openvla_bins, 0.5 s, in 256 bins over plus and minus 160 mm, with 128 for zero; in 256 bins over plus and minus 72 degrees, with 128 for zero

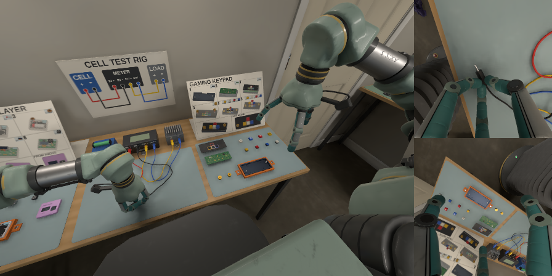R 238 -32 460, 0 71 71, -93 26 -26, 142, tips 0 -82 147, 71 41 147, -71 41 147. L -257 235 551, -7 73 68, -63 -56 54, 4, tips 0 12 146, 5 -8 144, -6 -7 144. Base. Camera 588, 0 -70 -71

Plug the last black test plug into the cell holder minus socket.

128 128 128 128 128 128 255 128 128 128 128 128 128 128 128 128 87 97 129 125 169 177 20 128 128 128 128 128 128 128 128 128 128 128 128
